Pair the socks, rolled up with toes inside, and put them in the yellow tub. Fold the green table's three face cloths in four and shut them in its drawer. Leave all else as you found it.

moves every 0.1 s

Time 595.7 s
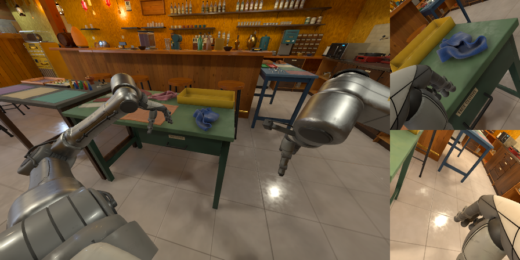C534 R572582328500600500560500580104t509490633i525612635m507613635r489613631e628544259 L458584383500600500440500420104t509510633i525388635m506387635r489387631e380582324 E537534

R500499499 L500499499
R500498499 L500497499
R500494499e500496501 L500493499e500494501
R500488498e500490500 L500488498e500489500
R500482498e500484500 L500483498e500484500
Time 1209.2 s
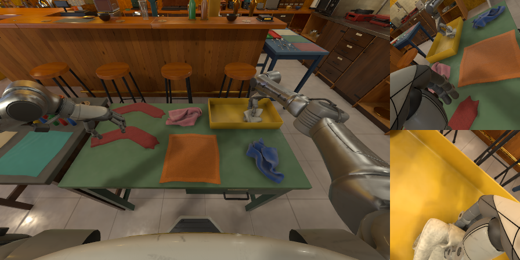C550 R592645407502585448494552585015t517542635i525568636m506577634r488568631e599576325 L414604334500600500413500450069t512492634i525406635m507407635r489406631e345557250 E500550

Rt502519493
Rt502519493
Rt502519493
Rt502519493
R501503501t502519493
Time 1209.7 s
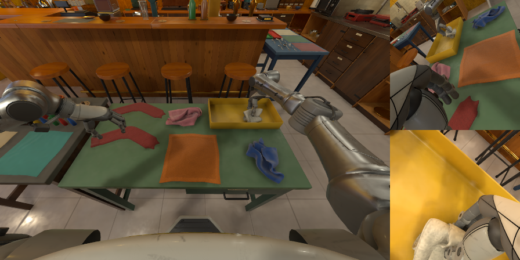C550 R592645407503585447495553585015t517542635i525568636m506577634r488568631e595575327 L414604334500600501413500450069t512492634i525406635m507407635r489406631e345557251 E500550

Rt502519493
R501503501501500500500t502519493
R500503501502500500500t502519493
R500503501503500500500t502518493
R501503502504501500500t502517494i498486496m500501500
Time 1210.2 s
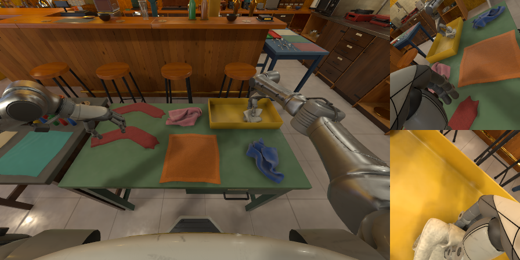C550 R592645408503586449495551586015t517542635i525568636m506577634r488568631e597576326 L414604334500600500413500450069t512492634i525406635m507407635r489406631e345557251 E500550

R501503503505501500500t502517494
R500503503505500500500t501513495i499488496m500499500
R500503503505500501500t500503498i499493498m500494501r500499500
R501503502505500501500t499492499i499501498m500494501r500503501
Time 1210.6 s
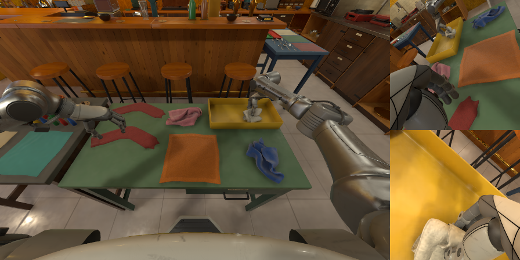C550 R592645409503589455495545589016t517540635i526567636m506575634r488568631e602577323 L414604334500600500413500450069t512492634i525406635m507407635r489406631e345557251 E500550

R500503503505500501500t499495499i499499499m500491501r500500501
R500503503505500500500t499493499i500503499m500496500r500503500
R500502503505500500500m500498500r500501500
R500502503505500500500t499493500i500506500m500504500r500505500
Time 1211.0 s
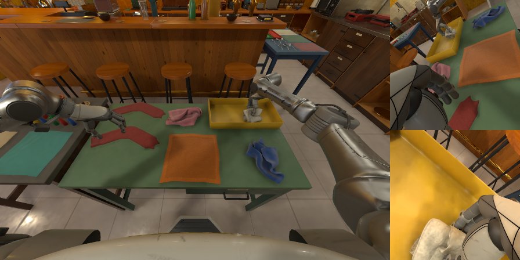C550 R592646410503592461495539592023t515530634i525569635m506569635r488570631e606579320 L414604334500600500413500450069t512492634i525406635m507407635r489406631e345557250 E500550

R501502503506500501500t499496500i500502500m500503500r500502500
R501502504507501501500t499494500i500504500m500506500r500505500
R500501504507500501500t499497500i500502500m500503500r500502500
R499501504507500500500t499494499i500505500m500505500r500505500
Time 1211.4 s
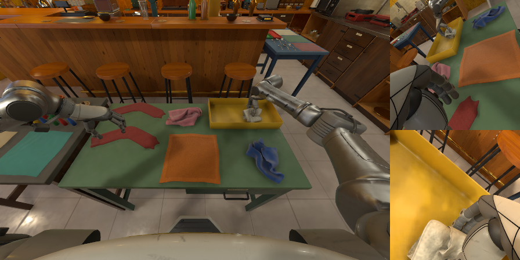C550 R592646411502595470495530595035t514523634i525574635m506574635r488575631e610581317 L414604334500600500413500450069t512492634i525406635m507407635r489406631e344557250 E500550

R499501504507500500500t500497500i500503500m500503500r500503500
R500502504506500501500t499495500i500505500m500505500r500505500
R500502504506500501500
R499502504507500501500t499494500i500506500m500506500r500506500
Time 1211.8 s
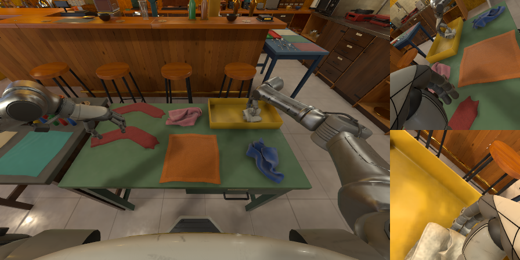C550 R591646413501598479494521598045t513518634i525579635m506579635r488580631e613582314 L414604334500600500413500450069t512492634i525406635m507407635r489406631e345557250 E500550

R499503504507500500500t500497500i500502500m500502500r500503500e508502493
R500502504506500500500t499495500i500504500m500505500r500505500
R500501503505500500500t500498500m500502500r500502500
R499502503504500501500t499496500i500506500m500505500r500505500
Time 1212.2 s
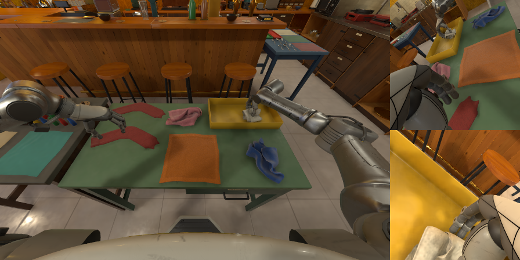C550 R591646415501599487495513599056t512512634i525584635m506584635r488585631e615583312 L414604334500600500413500450069t512492634i525406635m507407635r489406631e345557251 E500550

Rt499495499i500506500m500506500r500506500
R500503502501500500500
Rt500498500
hold
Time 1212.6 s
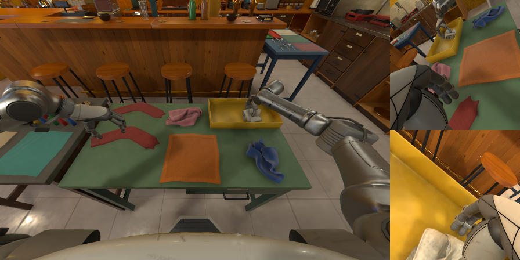C550 R591646415501599490494510599066t512508633i525590635m506590635r488590631e616584311 L414604334500600500413500450069t512492634i525406635m507407635r489406631e345557250 E500550

Rt500501501
Rt500502501
Rt500503500
hold
Rt500503500
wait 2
R501500501t500502500
R501498501501500501500i500501500m500501500r500501500
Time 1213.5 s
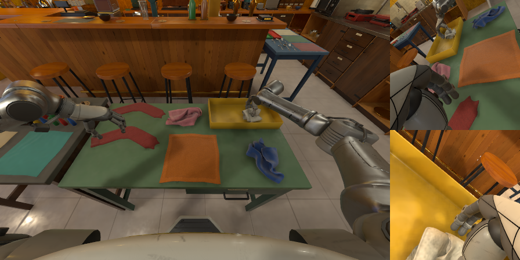C550 R591646415501599489494511599063t512510634i525590635m506590635r488591631e616584311 L414604334500600500413500450069t512492634i525406635m507407635r489406631e345557251 E500550

R500494502
R500492502501500500500i500501500
R500489502501500500500t500500501i500502500m500501500r500501500
R500488501501500500500t500499500i500501500
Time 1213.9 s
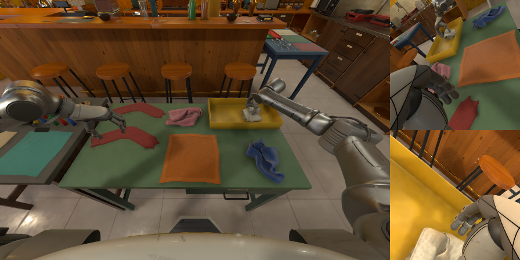C550 R591642415501600491494509599063t512511634i525591635m507591635r488592631e617583311 L414604334500600500413500450069t512492634i525406635m507407635r489406631e345557250 E500550

R500486501502500501500t500498500i500502500m500502500r500502500
R499486501i500501500m500501500
R500487500501500500500t500497500i500502500m500502500r501502500
R500487500501500500500t500499500i500501500m500501500r501501500
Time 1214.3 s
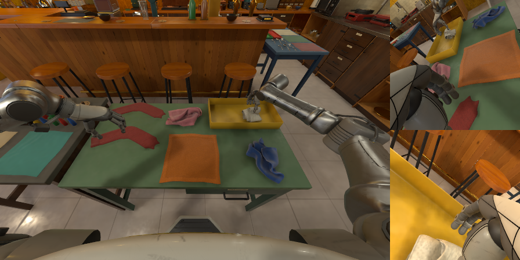C550 R591636415500600493494507600067t512509634i525593635m507593635r488593631e619581310 L414604334500600500413500450069t512492634i525406635m507407635r489406631e344557250 E500550

R501487499502500500500t500497500i500503500m500503500r500503500
R500487498t500499500i500501500m500501500r500501500
R501487496501500500500t499497500i500503500m500503500r500503500
R500487495501500501500t500499500i500501500m500501500r500501500
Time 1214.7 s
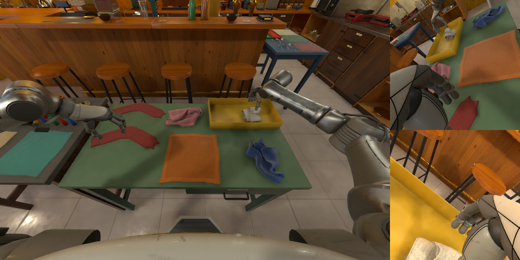C550 R591630414500600496494504600071t511507634i525595635m507595635r489596631e622578308 L414604334500600500413500450069t512492634i525406635m507407635r489406631e344557250 E500550

R500488494501500501500t499496500i500503500m500503500r500503500
R501488494501500500500t500499500i500501500m500501500r500501500
R501488493501500500500t499496500i500503500m500504500r500503500
R500488493502500500500t500499500i500501500m500501500r500501500
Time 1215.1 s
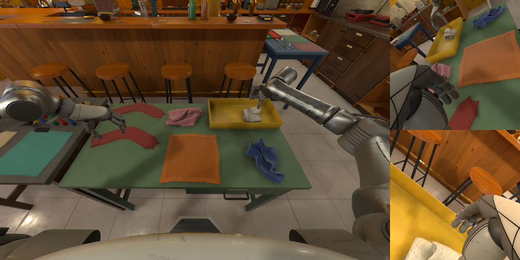C550 R591625411500600498494502600077t511504634i525597635m507598635r489598631e626577305 L414604334500600500413500450069t512492634i525406635m507407635r489406631e344557250 E500550

R501489493t500497500i500503500m500503500r500503500
R501491493m500501500
R501493495500500500500t500498500i500502500m500502500r500503500
R500496497
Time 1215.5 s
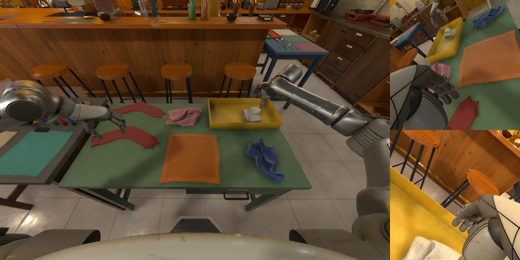C550 R591620408500600500495500600082t511502634i525600635m507600635r489601631e629575302 L414604334500600500413500450069t512492634i525406635m507407635r489406631e344557251 E500550

R500499499t500499500r500501500
R500500500
hold
hold
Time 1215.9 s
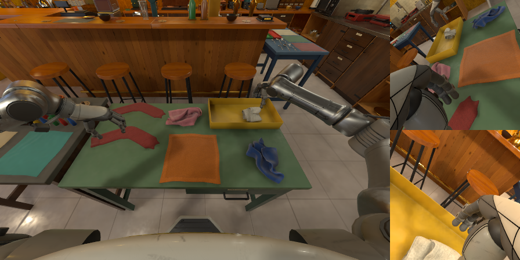C550 R591619408500600500494500600083t510501634i525600635m507601635r489602632e629575302 L414604334500600500413500450069t512492634i525406635m507407635r489406631e344557251 E500550

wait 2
R500502501
R499503502
R499503503
hold
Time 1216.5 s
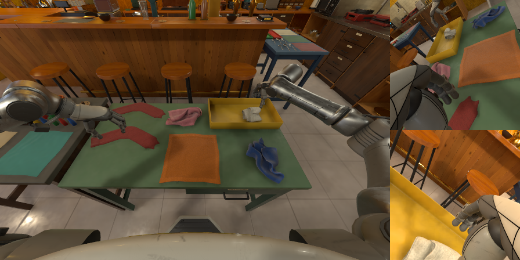C550 R591620408500600500494500600083t510501634i525600635m507601635r489602632e629575302 L414604334500600500413500450069t512492634i525406635m507407635r489406631e344557251 E500550

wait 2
B500501500
B498507500
B496517500
B494528500
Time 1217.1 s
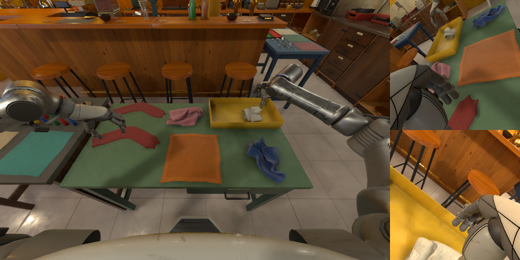C550 R591620408500600500494500600083t510501634i525600635m507601635r489602632e627575302 L413604334499600500413500450069t512492634i525406635m507407635r489406631e343557250 E500550

R496499500501500500500 B492537500
B491546500
R499501501500500500500 B490553500
B488559500
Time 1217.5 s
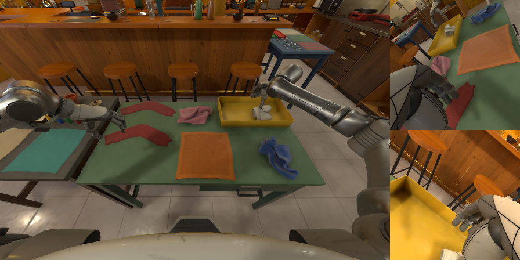C550 R591620408499600501494499600083t510501634i525600635m507601635r489602631e628575302 L414604334500600500413500450069t512492634i525406635m507407635r489406631e344557250 E500550

B487564501
B486568501
B485570501
B484571500
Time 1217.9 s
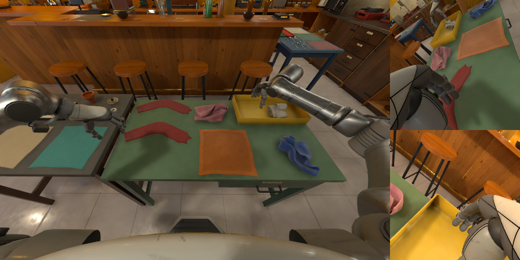C551 R591620407500600500494500600083t510501634i525600635m507601635r489602632e630574300 L414605333500600500413500450069t512492634i525406635m507407635r489406631e345557248 E500550

R502499498 B485570500
B486566500
B487562501
B488556501
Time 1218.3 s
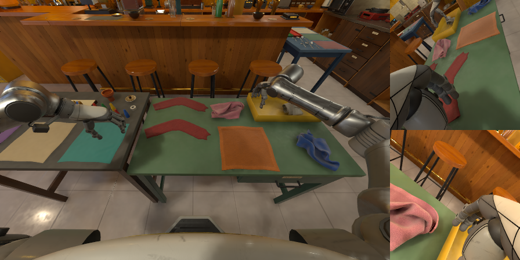C551 R591620407500600500494500600083t510501634i525600635m507601635r489602631e630575300 L414605333500600500413500450069t512492634i525406635m507407635r489406631e345557248 E500550

B489550500
B491541500
B493532500
B495523500
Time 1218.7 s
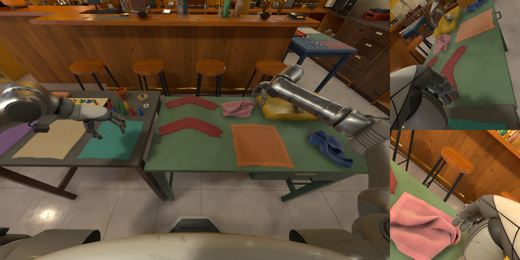C550 R592619407500600500494500600083t510501634i525600635m507601635r489602632e631575300 L415605333500600500413500450069t512492634i525406635m507407635r489406631e346557249 E500550

B497513500
hold
hold
hold
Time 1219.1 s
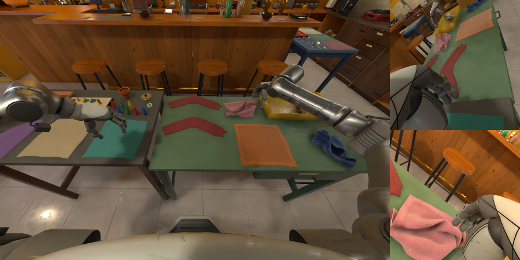C551 R593620407500600500494500600083t510501634i525600635m507601635r489602631e631575300 L415605334500600500413500450069t512492634i525406635m507407635r489406631e346557250 E500550

hold
hold
hold
hold
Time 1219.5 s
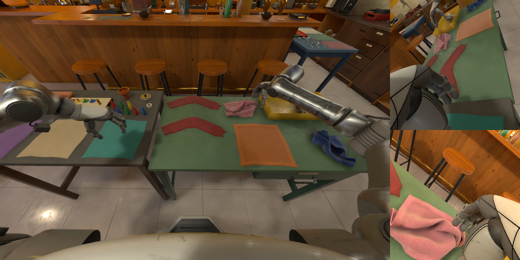C550 R592620407500600500494500600083t510501634i525600635m507601635r489602632e631575300 L415605333500600500413500450069t512492634i525406635m507407635r489406631e346557250 E500550

hold
hold
hold
R495500494 L505500502500498500500
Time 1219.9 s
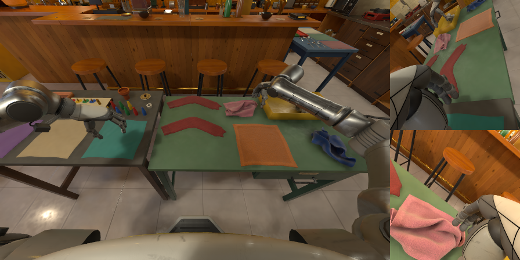C550 R592620407500600500494500600083t510501634i525600635m507601635r489602632e631575300 L415605333500600500413500450069t512492634i525406635m507407635r489406631e346557249 E500550

R488500488499500500500r500499500 L509500506499495501500m500499500
R481501481 L514501511499492501500
R475501477498501500500i500499500m500499500 L518501514499489501500
R469502471498501500500t500502500i499498500r500499500 L523503517499487501500
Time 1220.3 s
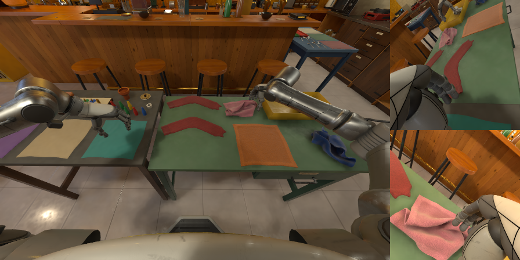C550 R585620401500600499495501600083t510501634i525600635m507601635r489601631e632576299 L420605338499600498419498441069t512492634i525406635m507406635r489406631e347561256 E500550

R465502468497501500500t500507500i499495500m500498500r500499500 L525505520499485501500t500501500i500499500r500499500
R464504468t500502500i500499500m500499500 L526507521499484501500
R465506469497500500500t500503500i500498500m500498500r500498500 L526509520498483501500
R466507471496500500500t500498500i500501500m500499500 L526511518498483502500
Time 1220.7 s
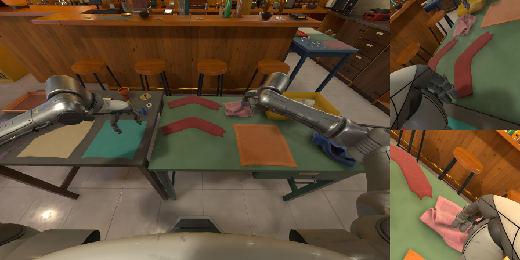C550 R570621388500600496496504600077t511505634i525597635m507599635r489600631e631580298 L430608346498600495434495425070t512492634i525406636m507406635r489405631e353572270 E500550

R467507473496501501500r500499500 L525513518499484502500t500501500i500499500m500499500r500499500
R468507475497501501500t500499500r500499500e488509509 L524515517499484501500
R469508476497501500500i500499500m500499500r500499500e487509510 L523516516498484501500
R471509478497501500500t500502500i500497500e485510511 L523517515498483502500
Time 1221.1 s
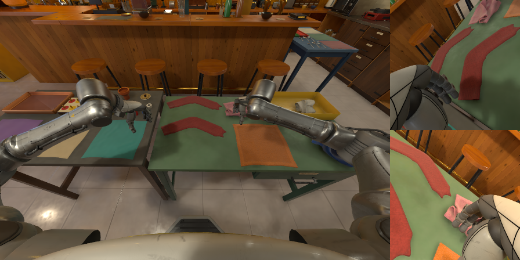C550 R556625377500600492498508600078t511504634i525598635m507598635r489598631e627584300 L439614354498600491454491412072t511493634i525405636m507405635r488404631e362583283 E500550

R472510480497500500500t500507500i500495500m500497500r500499500 L523518515499483502500t500501500m500499500r500499500
R473511482497500500500t500501500i501500500m500499500r500499500 L523520514499484502500
R474511484497501500500t500503500i500499500m500498500r500499500 L522521514499484501500
R474513486t500498500i500502500m499500500r500499500 L521522513499485501500
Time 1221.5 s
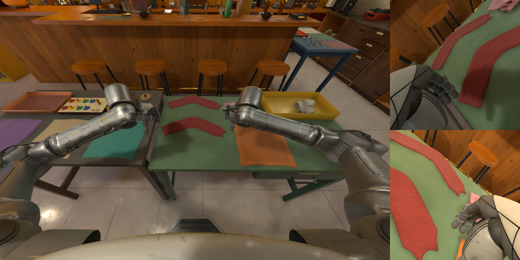C550 R545629370500599488499512599072t511507634i525595635m507596635r489597631e621589303 L448622360498599488476488404073t511494634i525405636m507404635r488403631e373593293 E500550

R476515488498500500500m499500500 L521523512499486501500
R478521488m500501500 L521530510499489501500
R480526490m501500500 L520536509500491501500
R483528491 L517537508500493501500
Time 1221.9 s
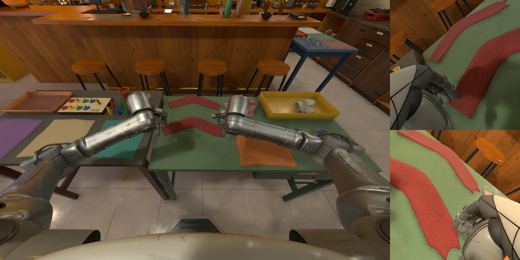C551 R535637365501599486499514599074t511506634i525596635m506596635r489597631e614596305 L456634365499599485493485401073t511494634i525405636m507404635r488403631e385602298 E500550

R486527493 L514534506501494500500
R490522495e489511500 L510528503501495500500
R493515497e492507501 L508520502
R498508498e495503501 L505510501
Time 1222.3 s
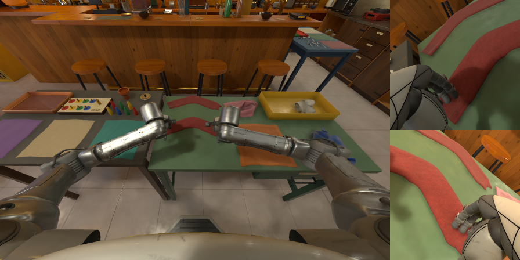C550 R530646364501599486499514599074t511506634i525596635m507596635r489597631e610601304 L461646367500599486500486401073t511494634i525405636m507404635r488403631e391609297 E500550

L502504500500499500500
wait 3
L501499499
hold
R502499498
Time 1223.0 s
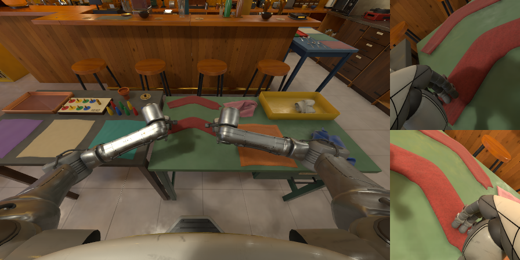C550 R530647363500599486499514599074t511506634i525596635m507596635r489597631e610601304 L461647367500599486501486401073t511494634i525405636m507404635r488403631e391610297 E500550

hold
R501499498
hold
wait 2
R501501499 L501500499
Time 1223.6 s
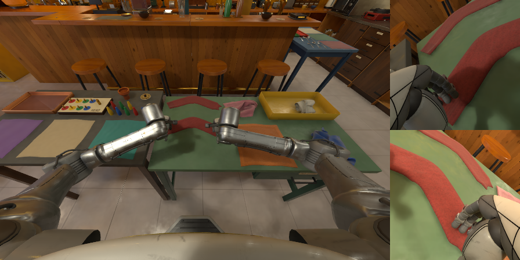C550 R530647363500599486499514599074t511506634i525596635m507596635r489597631e611601304 L461647367500599486501486401073t511494634i525405636m507404635r488403631e392610297 E500550

R501502499 L501501499
R501502499
R501502499
R501502499 L501500499
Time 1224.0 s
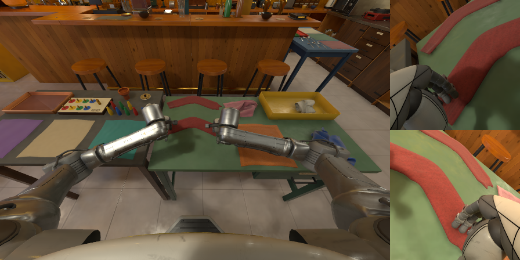C550 R530648363500599486499514599074t511506634i525596635m507596635r489597631e611602304 L461648367500599486501486401073t511494634i525405636m507404635r488403631e392610297 E500550

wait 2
R501500499 L501500499
hold
R501501499
L500500499
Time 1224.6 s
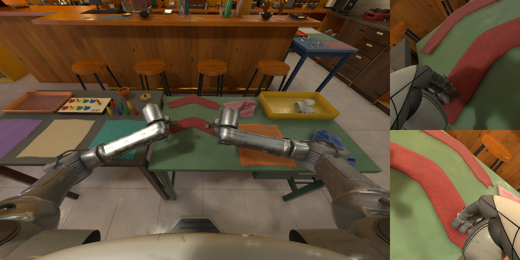C550 R530648363500599486499514599074t511506634i525596635m507596635r489597631e611602304 L461648367500599486501486401073t511494634i525405636m507404635r488403631e392610297 E500550

hold
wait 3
L501500499
R501501499 L501501499
hold
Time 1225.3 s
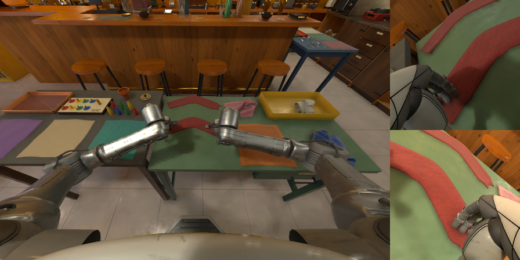C550 R530649363500599486499514599074t511506634i525596635m507596635r489597631e611602303 L461648367500599486501486401073t511494634i525405636m507404635r488403631e391610297 E500550

hold
L501500499
hold
R501501499 L501501499
R501501497 L501501497
R501501494 L502500493
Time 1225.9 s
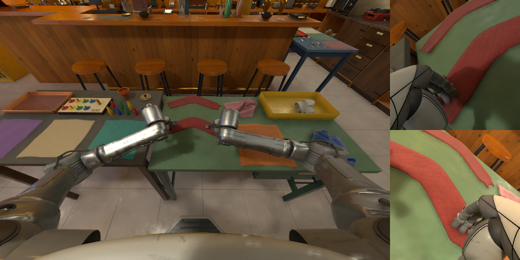C551 R530649363500599486499514599074t511506634i525596635m507596635r489597631e611602303 L461649367500599486501486401073t511494634i525405636m507404635r488403631e391610296 E500550

R502500489 L502499488
R503500484 L503500483
R503500480m499500500 L503500478
R503500477 L503501474
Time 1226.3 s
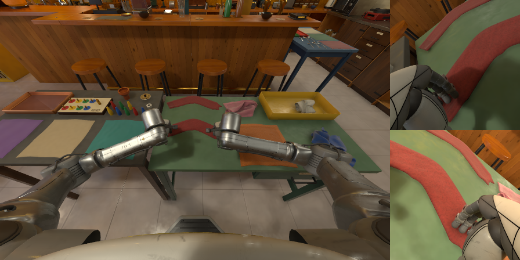C550 R531649357500599486499514599074t511506634i525596635m507596635r489597631e613604301 L462649361500599486501486401073t511494634i525405636m507404635r488403631e390612293 E500550

R503499476 L503501472
R503500475 L504502471
R504501474 L504502471
R504502474m501500500 L504500471
